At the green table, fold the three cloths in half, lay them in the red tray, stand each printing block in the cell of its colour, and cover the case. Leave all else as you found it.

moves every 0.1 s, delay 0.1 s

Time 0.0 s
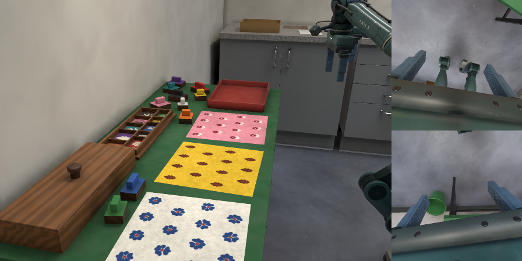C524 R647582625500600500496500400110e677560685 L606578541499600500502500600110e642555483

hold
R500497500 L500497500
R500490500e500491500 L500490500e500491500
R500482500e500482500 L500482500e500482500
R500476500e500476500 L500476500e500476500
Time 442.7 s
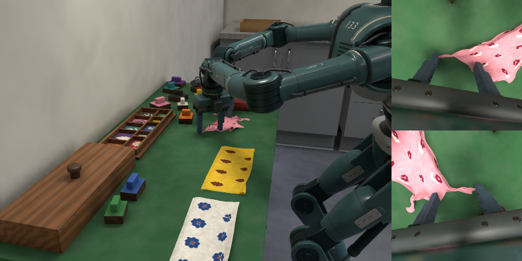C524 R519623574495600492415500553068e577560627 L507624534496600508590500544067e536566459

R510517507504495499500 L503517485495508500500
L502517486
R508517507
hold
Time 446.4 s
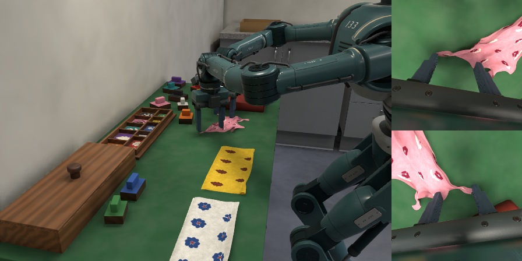C524 R522624573500600500418500558055e575559625 L508620532500600500593500536068e535563463

hold
L499501500500500500497
hold
hold
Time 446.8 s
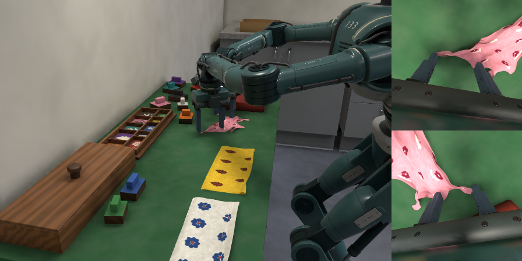C524 R522624573500600500418500558055e575559625 L508620532500600500593500535070e535563463

L499503500
L498506500500500500503
L498509500
L499510501500501500500
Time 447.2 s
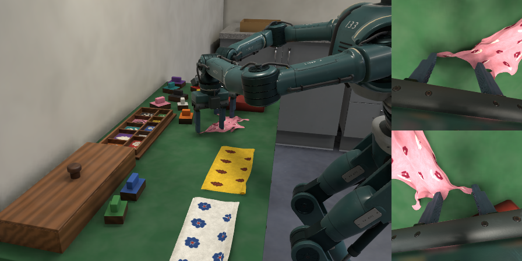C524 R522624573500600500418500558055e575559625 L507622532500600500593500536073e535563463

L499510501
L499510500
L499511500
L499513500
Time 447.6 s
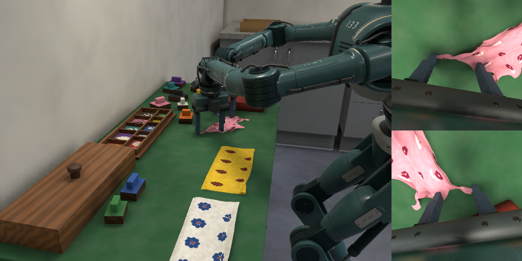C524 R522624573500600500418500558055e575559625 L507624532499600500594501535073e535564463

hold
hold
R501513502500498500503 L499514498499501500505
R501513503500497500506 L499514496499502500503
R502513504501496500500 L500514494499503499500
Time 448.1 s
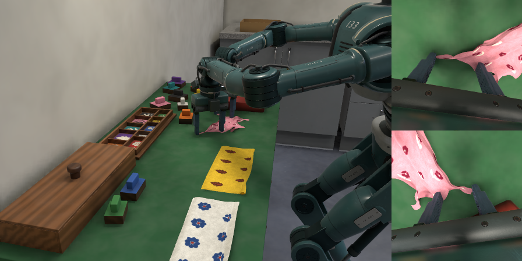C524 R522624573499600499417500556059e575559625 L507624532499600500594501534077e535564463

R504514504501496499503 L501514493499504500500
R504514506502496499500 L501514491498504499500
R505514507502496499504 L501514490498504499503
R505514508502496498500 L500514489497504499500
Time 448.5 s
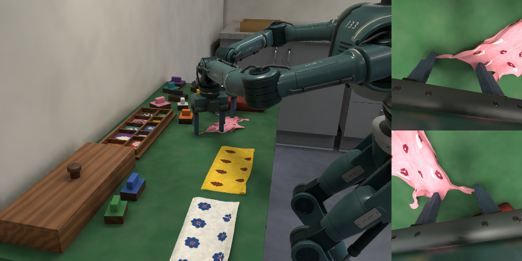C524 R521623573499600499415499553066e575559625 L507624532499600501595501530076e536564462

R506515509503496498503 L500515488497503499503
R506515509503496499500 L500515486497503499500
R506515510503496499504 L500515486497503499500
R506515511503496498500 L499515485496502499500
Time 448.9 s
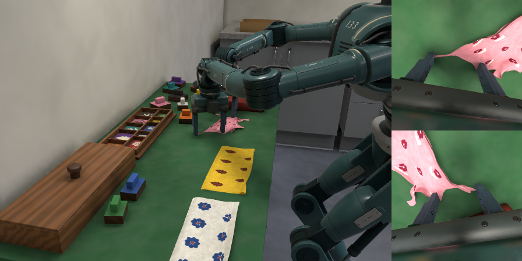C524 R522624574499600498413500549072e576559626 L507624530499600502597501525081e536564460

R506516510504496498504 L499515485495502499504
R505516511504496499500 L499515485495502500500
R505516510 L500515486496503500500
R505516511504497499500
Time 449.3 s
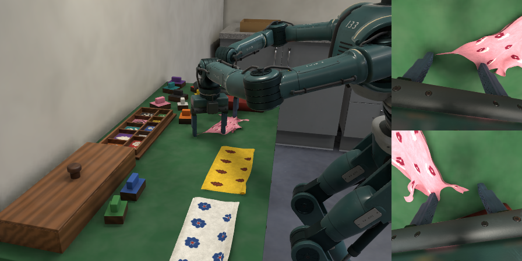C524 R522624575500600498411501547076e576559626 L507624529499600502597501523085e536564459

hold
hold
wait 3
R502510507
R501505504
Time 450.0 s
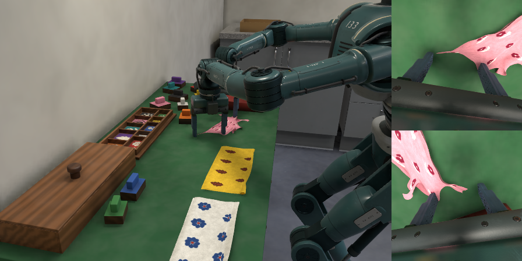C524 R522624575500600498411501545076e576559626 L507624528499600502598500522085e536564458

R499499501503500500500
R499494498502500500492
R500491495500501501500
R502491495
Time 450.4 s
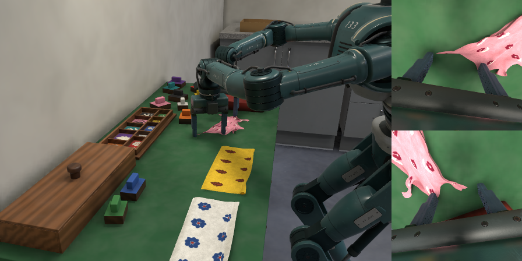C524 R523623575501600501411500545071e576558626 L507624528499600501598500522085e536564458

R501495498499501501500
hold
R499501499
hold
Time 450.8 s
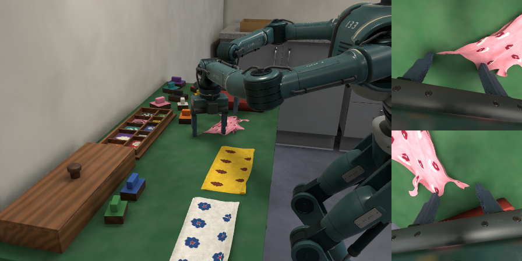C524 R523620574500600500411500547068e576557627 L507624528499600502598500522085e536564458

hold
hold
R501503500501500500495
R503505500501500500491
R503507500
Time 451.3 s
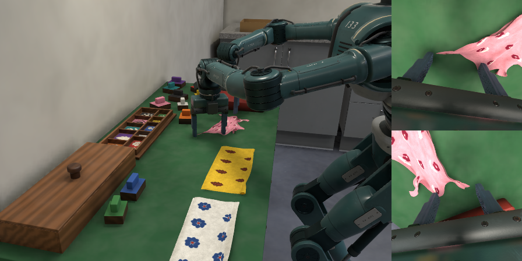C524 R524620574499600500411499546064e576557627 L507624528499600502598500522085e536564458

R502508499
R501508499
R500508500
R499510500
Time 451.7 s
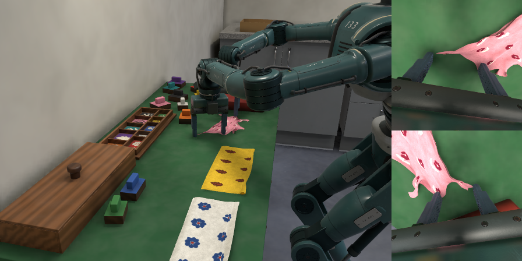C524 R525622574499600500411499546059e576558627 L507624528499600502598500522085e536564458

R499511500
R499513500
R499516500500500500497
R499516500500500500509
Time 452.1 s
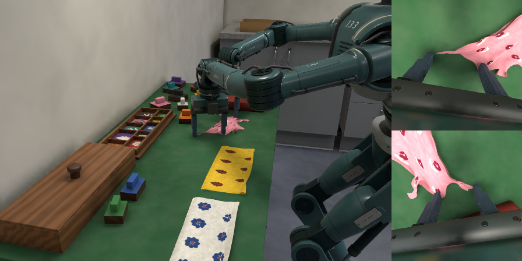C524 R525624574500600500411500546059e576559627 L507624528499600502598500522085e536564458

hold
hold
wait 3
R499516502501500500504
R498516503501500500508
